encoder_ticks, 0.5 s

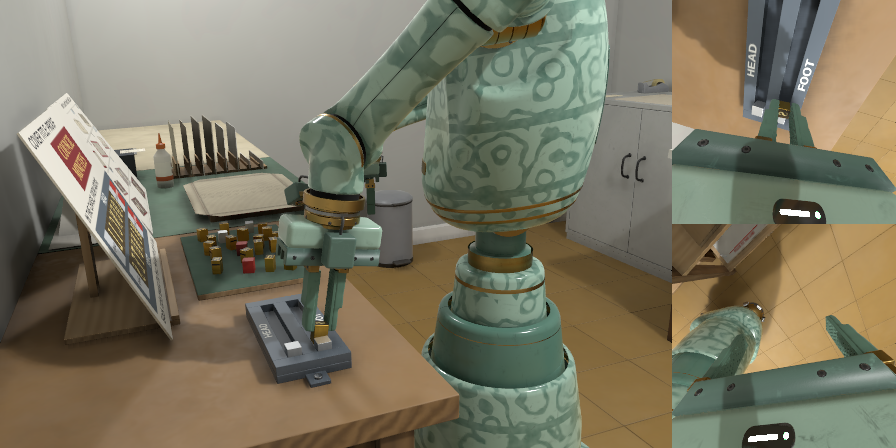R joints -28 53 6 112 74 -89 41, 250 -442 745, 0 1 -100, -1 -100 -1, 110. L joints 0 104 -35 116 84 -47 -24, 327 503 865, 16 7 -98, -92 -35 -18, 16. Torso joints 338. Base. Camera 270 1151 1181, 5 -95 -29, -100 -3 -5
1732,2648,2121,3328,2895,1037,2512,110,2046,3226,1649,3367,3008,1517,1779,16,338,0,0,2048

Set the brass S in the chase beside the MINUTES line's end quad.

1732,2648,2121,3328,2895,1037,2512,110,2010,3115,1789,3262,3204,1281,1679,0,338,0,0,2048
